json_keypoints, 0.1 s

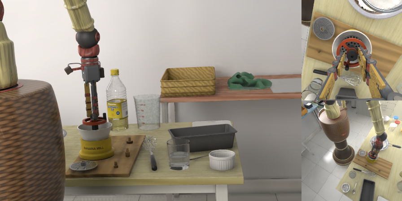R 636 122 179, 0 0 -100, 69 72 0, 36. Base. Camera -827 -962 595, 85 49 -21, 49 -87 -6
{"arm": {"points": [636.3, 121.9, 299.5, 616.3, 101.6, 179.6, 655.0, 142.3, 179.4]}, "base": [0.0, 0.0, 0.000]}

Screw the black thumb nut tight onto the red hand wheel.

{"arm": {"points": [636.3, 122.1, 300.0, 616.1, 101.0, 180.1, 655.8, 142.9, 179.9]}, "base": [0.1, -0.1, 0.000]}
